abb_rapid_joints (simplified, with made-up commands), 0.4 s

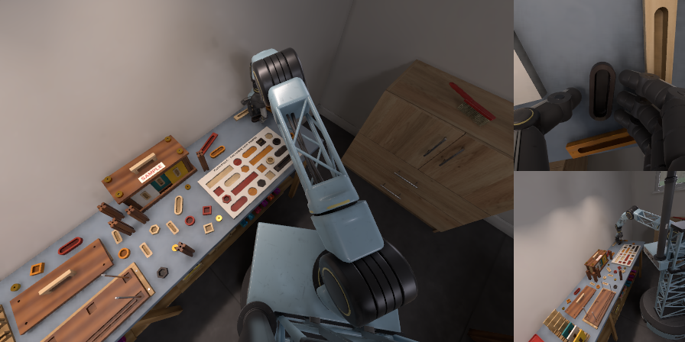R joints -29 71 -14 60 18 51 -22, 861 325 812, 0 0 -100, 82 57 0, 46, tips 0 -36 176, 30 33 178, 0 34 178, -30 33 178. Torso joints 590. Base. Camera 5 213 1723, 48 7 -87, 14 -99 0
MoveAbsJ [-29.0,71.5,-14.5,59.8,17.8,50.6,-22.2], v10, fine, tool0;
g_MoveTo 46.5;
Set_thumb [0.0,-36.0,175.6];
Set_index [30.3,33.0,177.8];
Set_middle [0.0,33.7,178.2];
Set_ring [-30.3,33.2,178.2];
Set_torso [590.0];
Set_base [0.0,0.0,0.0];

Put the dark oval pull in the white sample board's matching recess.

MoveAbsJ [-29.0,72.2,-14.3,59.4,17.8,50.2,-22.2], v30, fine, tool0;
g_MoveTo 46.0;
Set_thumb [0.0,-36.1,175.5];
Set_index [30.3,33.1,177.7];
Set_middle [0.0,34.2,178.1];
Set_ring [-30.3,33.5,178.1];
Set_base [0.3,0.0,0.0];
